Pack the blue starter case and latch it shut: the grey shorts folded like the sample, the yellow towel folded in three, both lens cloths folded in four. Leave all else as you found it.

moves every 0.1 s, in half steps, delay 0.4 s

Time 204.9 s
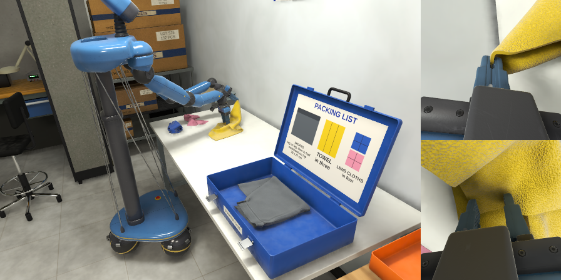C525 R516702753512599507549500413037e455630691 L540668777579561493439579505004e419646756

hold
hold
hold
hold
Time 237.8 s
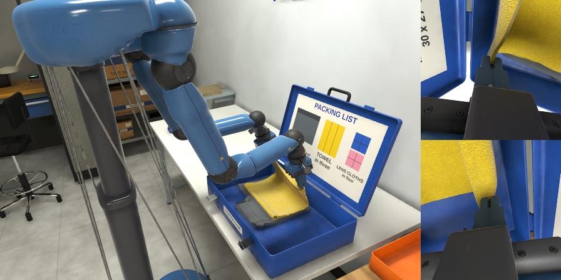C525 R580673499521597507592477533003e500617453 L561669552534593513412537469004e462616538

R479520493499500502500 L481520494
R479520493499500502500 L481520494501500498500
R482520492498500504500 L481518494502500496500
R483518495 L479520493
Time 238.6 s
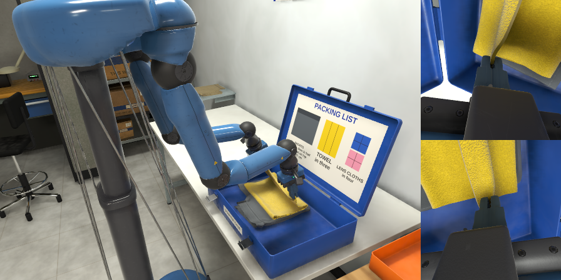C525 R571683496518598506592481533003e494619449 L552679549539591514414542470004e450620536

R484518493499500502500 L481520494502500496500
R483518495 L481522494502500496500
R485516495 L481520494
R485516494 L483518495501500498500
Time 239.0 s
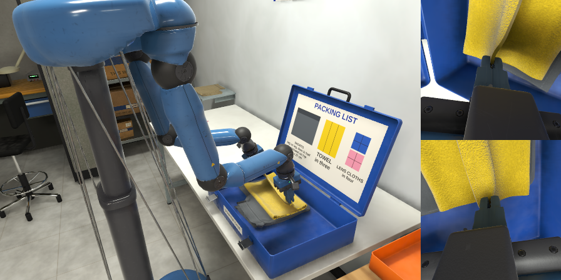C525 R568687495517598506593481533003e492620448 L549683548541590515415543470004e446621535

R487514494499500502500 L485516495502502496500
R491510496 L490510498
R496506498 L494506499
R498502499
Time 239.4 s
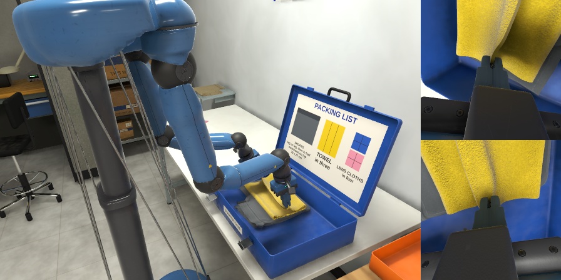C525 R564691493517598506593482533003e488621446 L544688546543589516416545470004e440622535

hold
hold
hold
R498500499 L498502499501498498500
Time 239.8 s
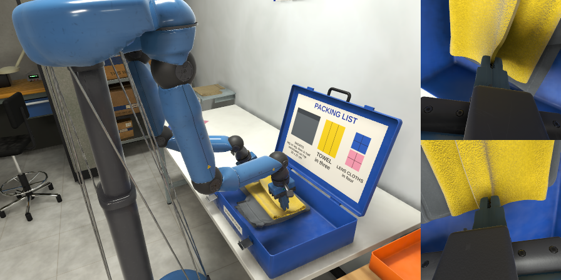C525 R563693493516598506593483533003e488621445 L543690546544588516416547471004e439622535

R496502498 L496504498
R493504497 L491510496502500496500
R488504497 L487514494
R486506496 L485518494501500494500
R485508495 L483522495501500494500
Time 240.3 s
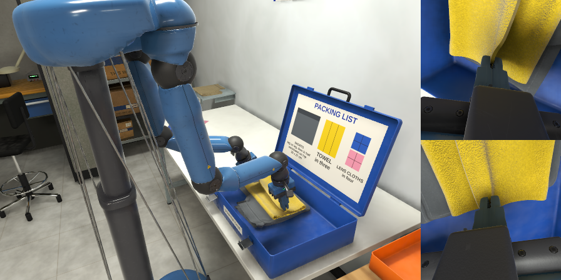C525 R563693493516598506593483533003e488621445 L542690546544588516417547470004e438622535

R485508495 L483520495501500494500
R489506495 L487516494501500494500
R493504497 L491512496502500496500
R495502498 L495508498
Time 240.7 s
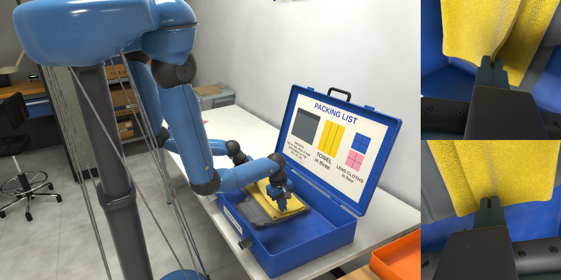C525 R560694492516599505593483533003e485621444 L539695544547586517419550471004e434622534

hold
hold
hold
R500500500500500500510 L500498500501500498510
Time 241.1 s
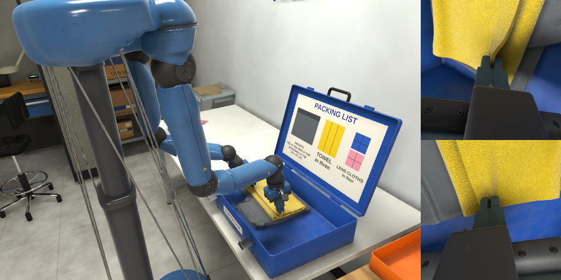C525 R558695491516598506593483533003e484622443 L537697544550585518420553471004e432622534

R500500500500500500509 L500498500501500498508
hold
hold
hold
hold
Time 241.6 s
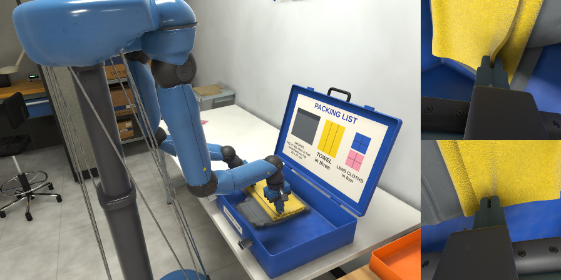C525 R558696491517598506593482533003e484622443 L537697543550585518420553471006e432622534

L500500500
hold
hold
hold
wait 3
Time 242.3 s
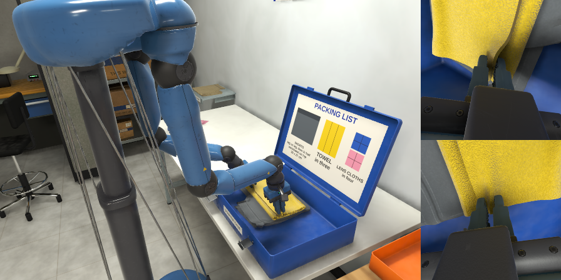C525 R558696491516598506593483533012e484622443 L537697543550585518420553471012e432622534

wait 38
R497498501 L500496500
R497496501502500501509 L498492499499500502508
R496494498 L494488499
R493490497500500500522 L492484499499500502521
R490484498 L491480496498500504500
R490478498500500500513 L489476495498500505521
R491476496 L492474499498500505500
R491478496 L496474498498500504500
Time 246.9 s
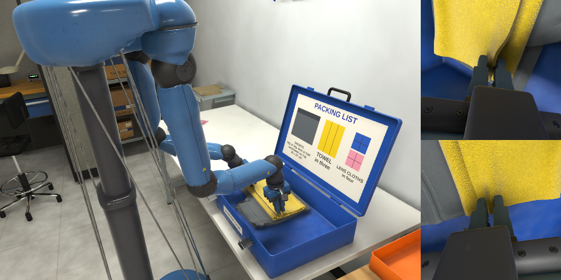C525 R557695491516599506593483533016e483622442 L536695543550585518420553471012e430622534

R493478497501500498500 L496474498500500504500
R495476498 L496474498499500506500
R495476498 L496474498
R492476499501500498503 L496474498498500504503
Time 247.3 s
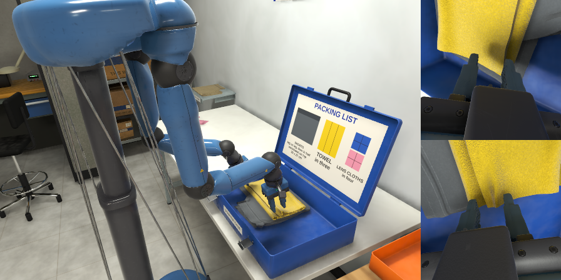C525 R555690490516598506593483533036e480622441 L535690543547587516418549470036e429622534

R492476499 L496474498498500505500
R495474498 L498474499
R495474498 L498474499498500504500
R496474498501500498504 L498476499498500505500
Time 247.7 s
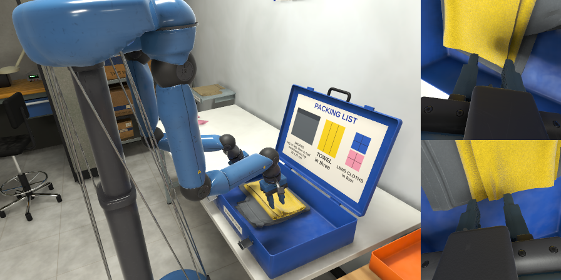C525 R554685489517598507593482533036e479622439 L534685542544588516417547470036e429622534

R496476498 L500476500
R498482499 L498482499498500504500
R498488499 L498488499
R500494500
